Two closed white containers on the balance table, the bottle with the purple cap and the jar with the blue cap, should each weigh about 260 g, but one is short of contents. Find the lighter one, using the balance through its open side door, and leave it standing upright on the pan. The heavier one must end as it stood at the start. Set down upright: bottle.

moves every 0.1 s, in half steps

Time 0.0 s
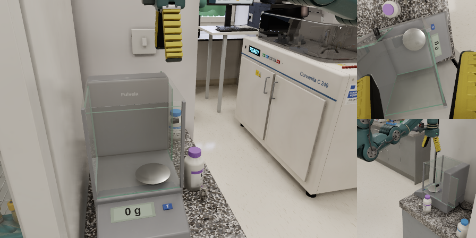C526 R497532394500600500524500403092e567497404

hold
R501502502497502499500
R504504503496504497500
R509508504491508496500
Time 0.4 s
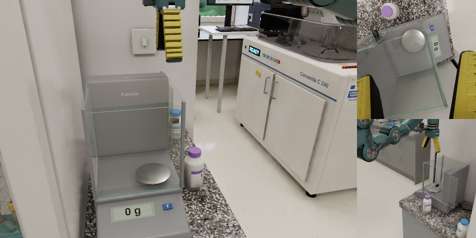C526 R497532394501600498522497402092e567497405

R513512507484512493496
R518520513480518488500
R521524513474524487497
R528528514466530485500
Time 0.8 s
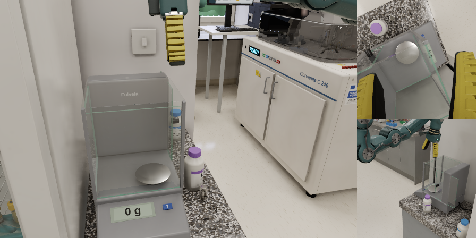C526 R501536396507598483509483402085e569499409

R529530516461536483496
R530532517461540483500
R530530517459542484497
R530530517459542484500
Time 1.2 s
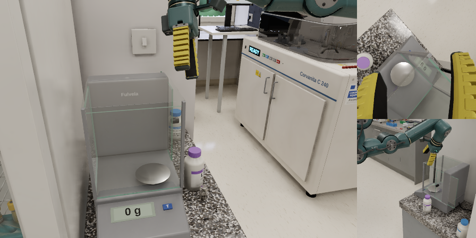C526 R508544401509585448473452416079e576503418

R529530518459542484497
R528528517459542484500
R528528517460542486497
R525526516461542487500
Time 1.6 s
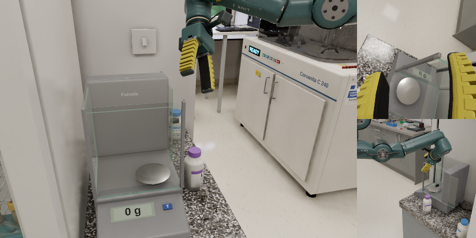C526 R514550404497565424443436448074e586509423

R525526516459542488497
R523526517459542488500
R523526517460542490497
R522526515460542490500
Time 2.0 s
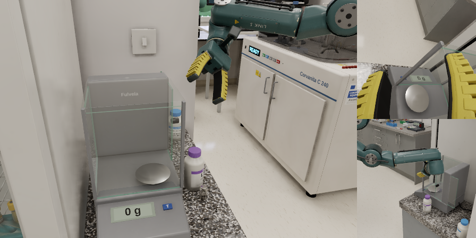C526 R519555408475541412427432490069e598513423

R522526515460542490497
R523524517458542491500
R523524517459542493497
R523526517458542494500
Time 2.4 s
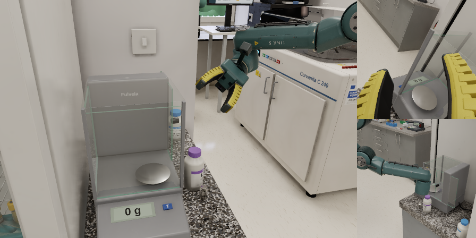C526 R524561412448516416427441534064e607516419

R521524518456542495497
R522526520456544495500
R524526519455544498497
R524526519454544500500
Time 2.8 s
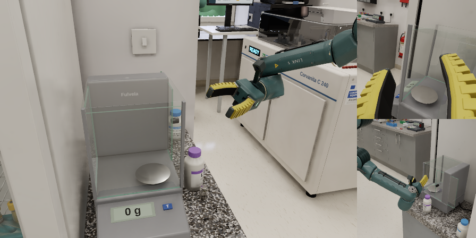C526 R529566416423492436443462573060e612518414

R522526520454544500497
R521522518457540501500
R519520514463534503500
R517518514470530503500
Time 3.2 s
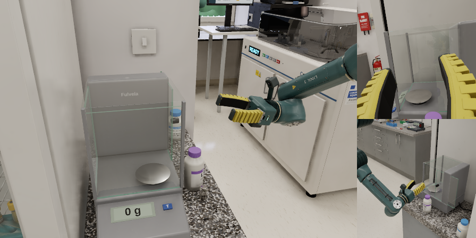C526 R534571420409476466468488594058e615521408

R513514511474524503500
R508510507481516504500
R505506504489510501500
R502502503494506501500
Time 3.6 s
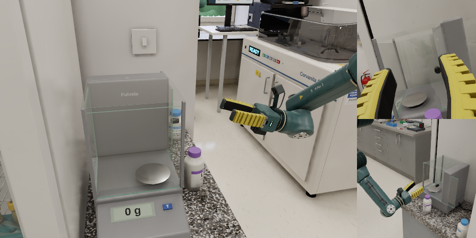C526 R535573422406471480479500598058e615523406

hold
R500500500
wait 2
R500504500
R500516500e500516500
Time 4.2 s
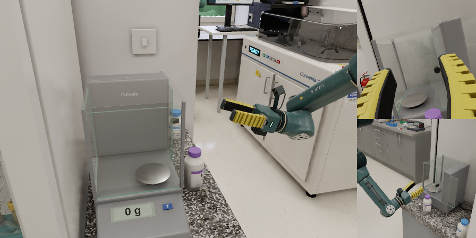C526 R535573422406471480479500598058e615524406

R500532500e500532500
R500544500e498542501
R500552500e497548504
R500550500e499548503
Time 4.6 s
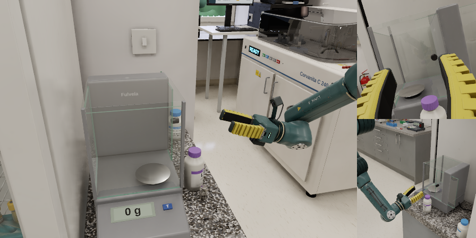C526 R535583422406471480479500598058e615533407

R500544500e500544500
R500542500e502542499
R500544500e500542500
R500542500e500542500
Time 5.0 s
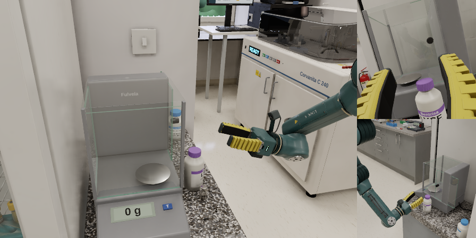C526 R535593422406471480479500598058e615543407

R500540500e501540497
R500534500e504536495
R500520500e505524493
Re504510495
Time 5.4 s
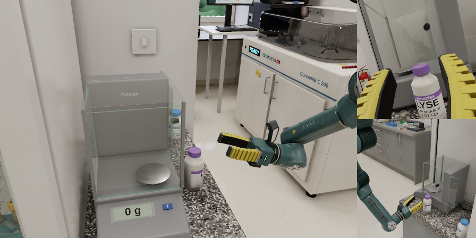C526 R535600422406471480479500598058e615550406

hold
hold
R482502496
R464504493
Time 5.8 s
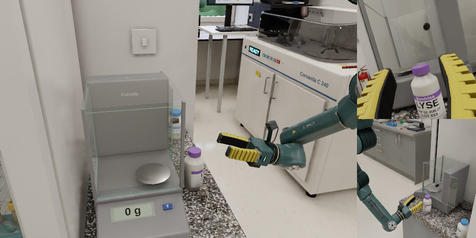C526 R534600421406471480479500598058e616551407

R441506489
R428508485
R427506484
R435504486
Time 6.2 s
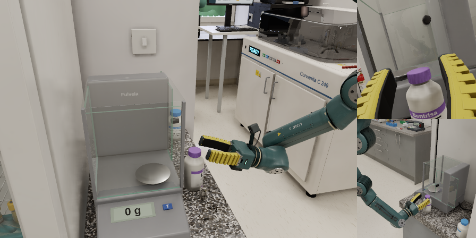C526 R520601418407470480479500598058e613555414

R451502491
R468502495
R486502496
hold
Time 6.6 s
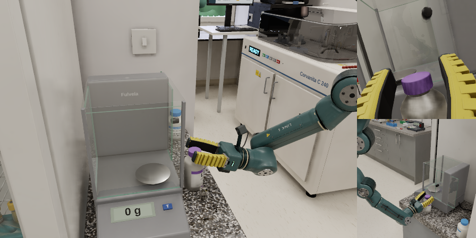C526 R512601417407470480479500598058e610557418

R500500500
R498500501500500500460
R498500501500500500460
R500500500500500500460
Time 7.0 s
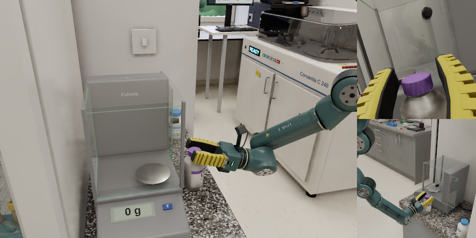C526 R512601417407471480479500598046e610557418

R500500500500500500460
R500500500500500500467
hold
hold
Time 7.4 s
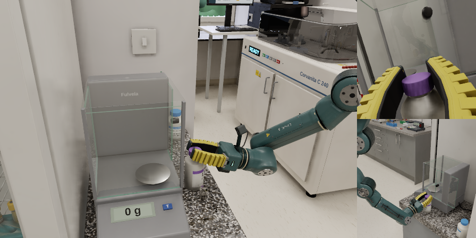C526 R512601417406471480479500598028e610557418

hold
R503486501
R503468501
R504450500
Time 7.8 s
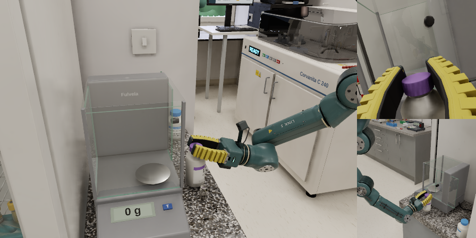C526 R513597417406471480479500598028e612555416

R506436499500498500500
R508436498500494500500
R509440495501492502500
R510444492501492502500e532484480
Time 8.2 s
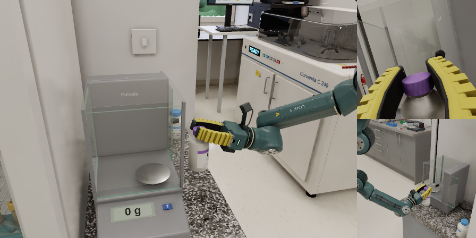C526 R515583416407471476475500597028e618546413

R514450483499490503500e552510471
R517454472499486503500e555524472
R514464472500486500500
R510476476500490500500
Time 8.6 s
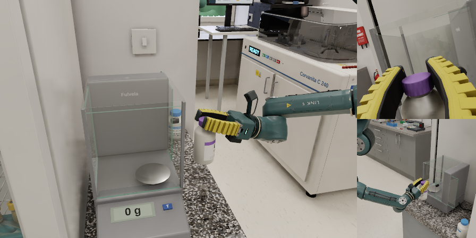C526 R518575411410471468466500594028e629549407

R506488485
hold
hold
hold
R483500494
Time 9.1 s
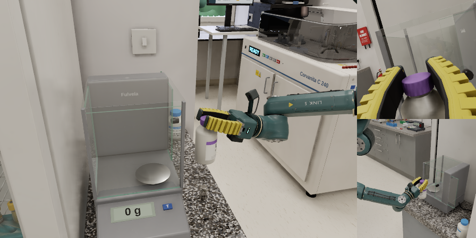C526 R518574409410471467465500594028e631550407

R463500486
R444498481
R434500475
R425498473
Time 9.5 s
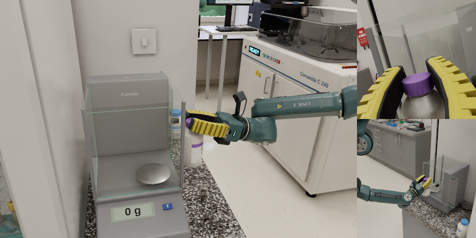C526 R507574405410470467465500594028e625554413

R423498472
R424500471
R428500474
R440500479
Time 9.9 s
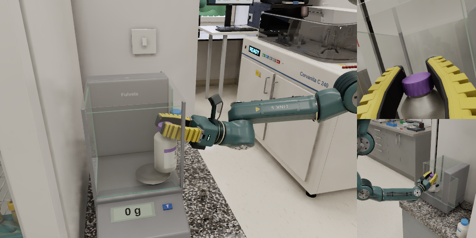C526 R491574399410470467465500594028e611558418

R455502484502498499500
R476508490
R492512498
R500510500
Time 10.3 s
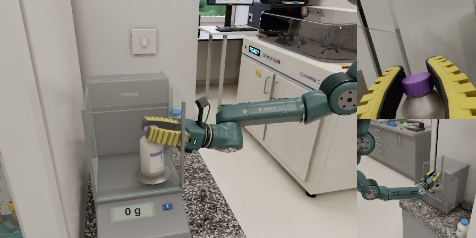C526 R485576396411471466464500593028e605560419

hold
hold
hold
R500500500500500500516
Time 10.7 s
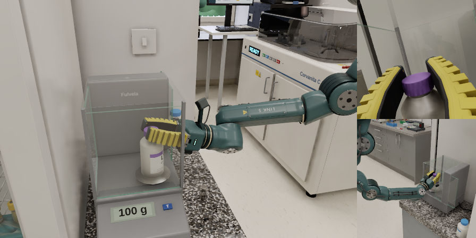C526 R485576397411471466464500593028e605560419

hold
hold
hold
R503502501
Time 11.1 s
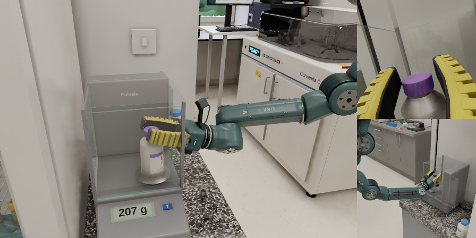C526 R485576397411471466464500593046e605560419

R515502506
R529500511
R548500517500502500500
R560500521
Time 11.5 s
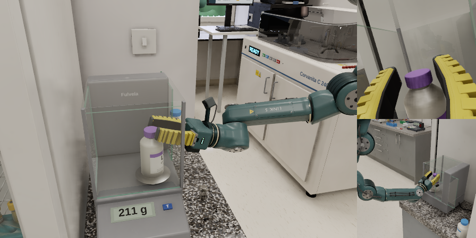C526 R491576399410471466465500594046e611559418

R568500524
R567498526
R569500525
R572500526
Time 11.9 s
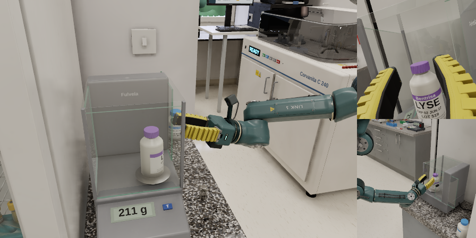C526 R506576405410471466465500594046e624555414

R577500531
R579500531498500501511
R573500528
R561498523499500503534
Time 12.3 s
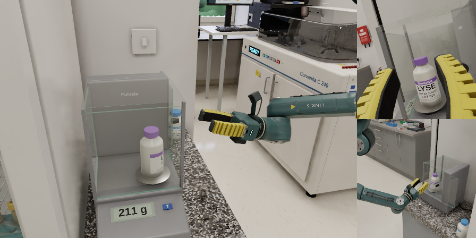C526 R523576411410472467465500594054e632550403

R545498519
R527500512
R513500507
hold
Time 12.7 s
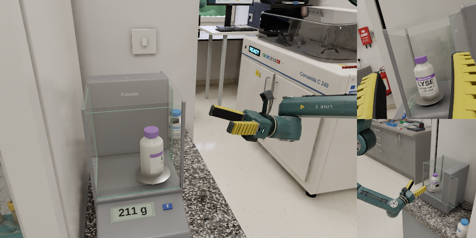C526 R530576414410471467465500594080e633550396

hold
hold
hold
hold
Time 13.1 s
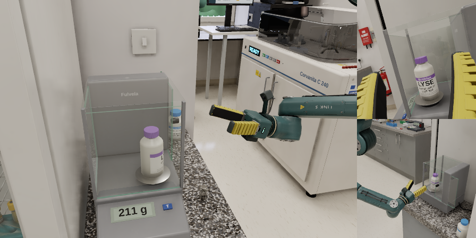C526 R530576414410470467465500594080e633551396

hold
hold
hold
hold
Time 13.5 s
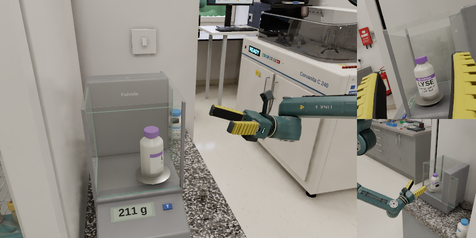C526 R530576414410470467465500594080e633551396

done
